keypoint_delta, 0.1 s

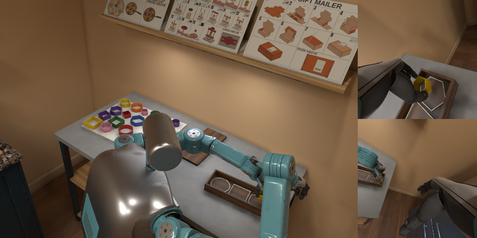R 377 720 637, 0 100 0, 89 0 45, 96, tips 15 -12 123, 21 106 124, 4 106 125. L 440 1027 945, 0 100 0, -86 -1 -51, 24, tips 16 -21 124, 15 -74 125, 6 -45 63. Base. Camera 1110, 3 56 83, 100 -6 0

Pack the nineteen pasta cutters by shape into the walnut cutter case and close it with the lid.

L500501500513501508487501493t501489498i501510498m500500500
